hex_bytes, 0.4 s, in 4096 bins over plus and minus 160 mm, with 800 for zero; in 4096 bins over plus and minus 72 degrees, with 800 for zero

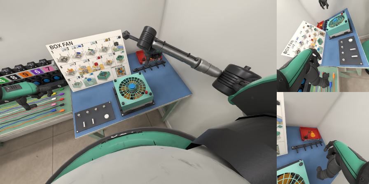R 66 425 452, -1 100 1, 49 0 87, 39, tips 15 10 115, 15 85 117, 6 43 74, -10 40 66, -22 39 59. L -434 446 212, 1 100 0, -63 0 -78, 32, tips 15 -15 108, 15 -80 110, 7 -43 74, -10 -40 66, -22 -39 59. Base. Head -15 59. Camera 1433, 0 86 51, 100 0 0

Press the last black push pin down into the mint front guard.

done
